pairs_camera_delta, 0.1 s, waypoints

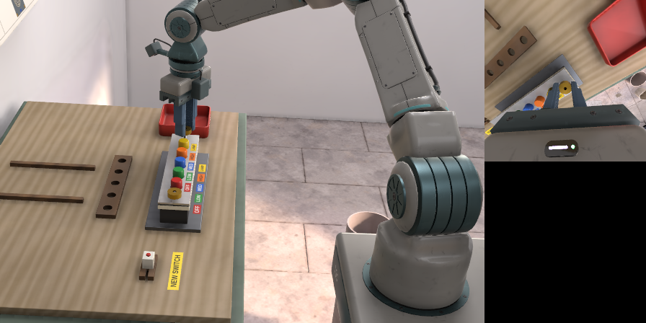R -116 -70 1506, -6 86 50, 53 -40 75, 23. Base. Camera 1661, 5 -87 -50

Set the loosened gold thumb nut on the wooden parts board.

position x=+1 y=-8 z=-3 rotation rx=+0.0 ry=+0.1 rz=+0.0 grip=-23 | base forward=+0 left=+0 turn_left=+0.0
